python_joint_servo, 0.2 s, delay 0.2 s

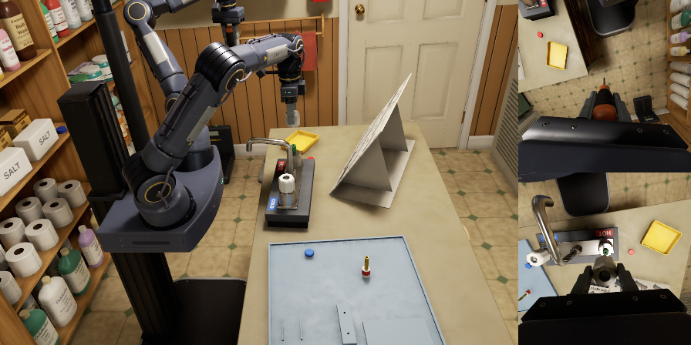R joints -35 51 23 70 -30 81 66, 415 141 246, 0 0 -100, 6 100 0, 45. L joints -23 -28 -38 89 -37 105 45, 189 491 381, 0 -1 -100, -94 34 -1, 29. Torso joints 575. Base. Camera 488 -1055 867, -14 81 -57, 99 10 -10
right.servo_j([-0.610, 0.882, 0.409, 1.225, -0.527, 1.413, 1.158])
right.gripper.move(0.045)
left.servo_j([-0.395, -0.487, -0.662, 1.559, -0.650, 1.826, 0.788])
left.gripper.move(0.029)
torso.move(0.575)
base.move(0.000, 0.000, 0.000)

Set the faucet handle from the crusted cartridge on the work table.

right.servo_j([-0.443, 0.838, 0.369, 1.366, -0.555, 1.281, 1.038])
right.gripper.move(0.036)
left.servo_j([-0.395, -0.487, -0.662, 1.558, -0.650, 1.826, 0.787])
left.gripper.move(0.000)
